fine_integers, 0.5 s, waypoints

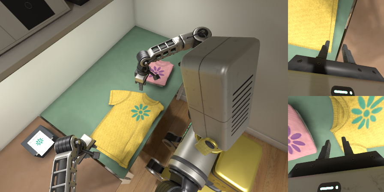R 446 -166 869, 0 10 -99, -22 97 10, 35. L 428 278 869, 0 -10 -99, -5 99 -10, 39. Base. Camera 137 228 1595, 31 -41 -86, -81 -58 -2
44625,-16577,86925,-3468,31105,1643,3458,42847,27771,86922,-784,31355,-1590,3852,0,0,0

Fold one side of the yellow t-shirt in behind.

45844,-15971,79415,-4677,31152,1408,3458,43343,24650,79442,-1666,31313,-1228,3552,-22,1,-1
